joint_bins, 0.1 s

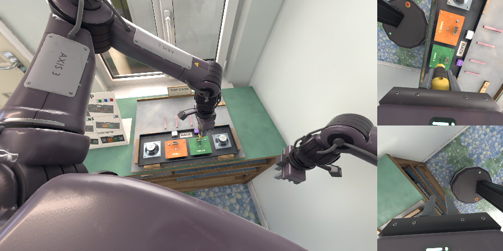R joints 87 57 -100 116 -78 -8 58, 403 -231 177, 0 1 -100, -100 0 0, 25. L joints 112 22 -128 103 -58 14 -63, 461 100 202, 0 0 -100, 79 62 0, 31. Torso joints 772. Base. Head 22 55. Camera 122 26 732, 53 21 -82, 37 -93 0

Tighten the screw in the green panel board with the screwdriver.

127 128 128 128 129 127 128 58 123 130 133 127 123 123 84 1 129 128 128 128 128 128
